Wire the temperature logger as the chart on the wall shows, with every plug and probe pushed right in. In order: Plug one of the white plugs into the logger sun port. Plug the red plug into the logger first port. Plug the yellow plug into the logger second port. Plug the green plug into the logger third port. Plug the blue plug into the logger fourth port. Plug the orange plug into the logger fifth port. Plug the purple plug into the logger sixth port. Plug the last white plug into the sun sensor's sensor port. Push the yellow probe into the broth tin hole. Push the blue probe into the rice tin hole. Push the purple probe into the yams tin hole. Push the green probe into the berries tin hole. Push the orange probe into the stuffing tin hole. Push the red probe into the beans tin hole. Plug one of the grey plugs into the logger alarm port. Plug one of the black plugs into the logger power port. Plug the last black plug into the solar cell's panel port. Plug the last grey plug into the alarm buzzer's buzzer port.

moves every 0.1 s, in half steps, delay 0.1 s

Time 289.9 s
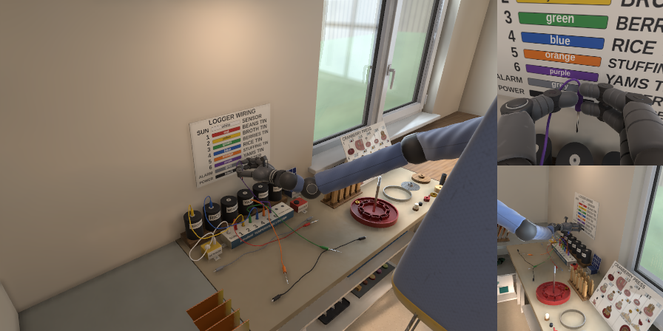C527 R487666568427507568568497573002t500485659i515507662m485512661e657626521

hold
R509512493498500503500
R519528488496500507500
R520542486e507526485
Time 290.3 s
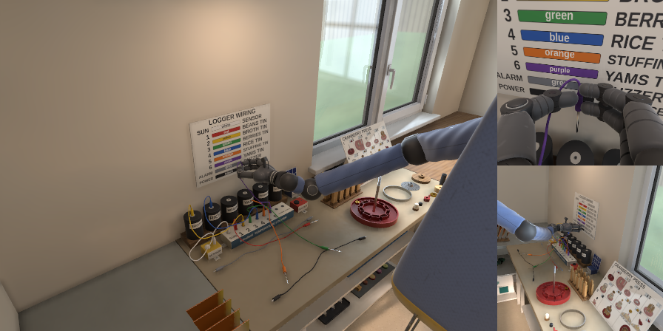C527 R489669567427507568568500574002t500485659i515507662m485512661e658628520

R514546485e497524486
R507544488e492522486
R503534495e489520487
R498522499e489514491
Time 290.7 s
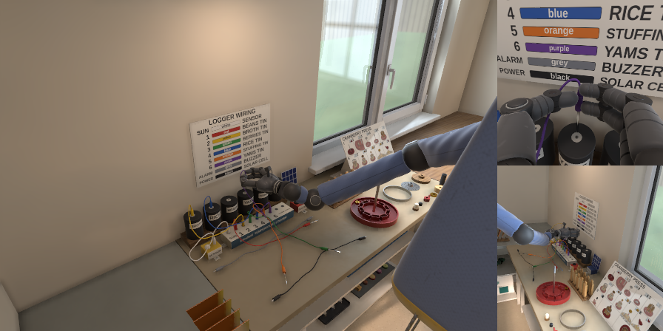C527 R491678566427506568568501574002t500485659i515507662m485512661e658632517

R496516500e490510494
R495508501500502500500
R495504501
R495504501
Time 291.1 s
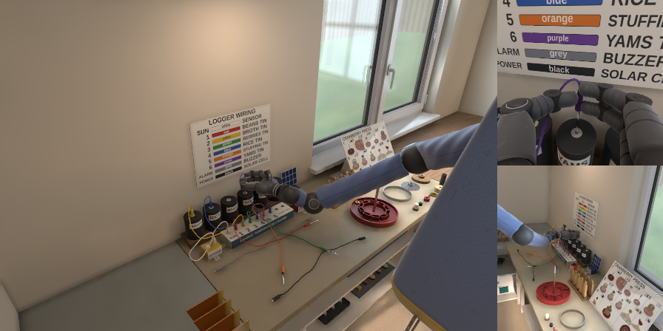C527 R490681567427506568568501573002t500485659i515507662m485512661e656634516

R495506501
R498508499
R502512497
R502520497
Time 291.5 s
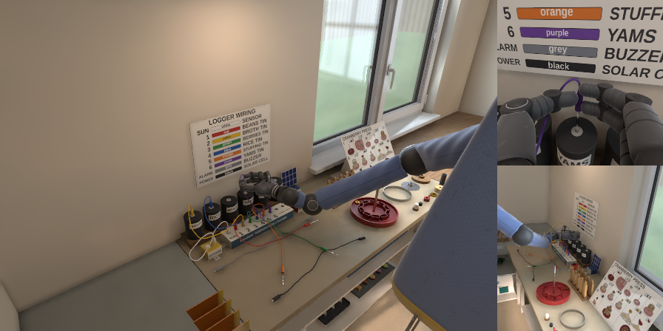C527 R490684567427506568568501573002t500485659i515507662m485512661e655635515

R500528496e489510491
R500532496e487510490
R500536496e487516487
R500540496
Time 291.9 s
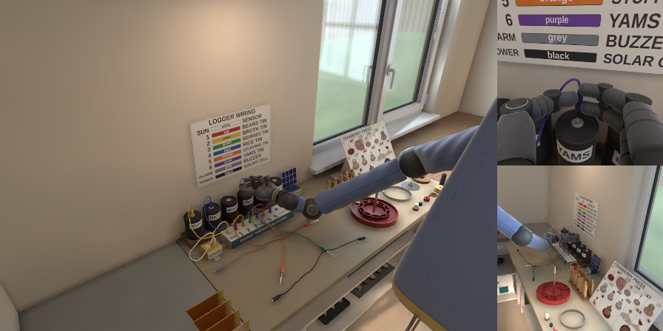C527 R490689567427505568568501573002t500485659i515507662m485512661e653638513

R500540496
R499526497
R501516498
R501510498
